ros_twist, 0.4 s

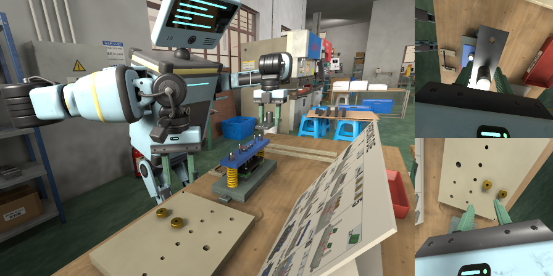R 426 -361 146, 0 0 -100, -74 -67 0, 44. L 443 84 198, 0 0 -100, 100 8 0, 48. Base. Camera 784 -653 377, -64 71 -28, 75 66 -6

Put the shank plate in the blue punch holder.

right_twist: {linear: {x: 0.001, y: -0.058, z: -0.150}, angular: {x: -0.01, y: -0.01, z: 0.11}}
right_gripper: {position: 0.044}
left_twist: {linear: {x: -0.044, y: -0.219, z: -0.013}, angular: {x: 0.00, y: 0.00, z: 0.00}}
left_gripper: {position: 0.038}
cmd_vel: {linear: {x: 0.000, y: 0.000}, angular: {z: 0.000}}
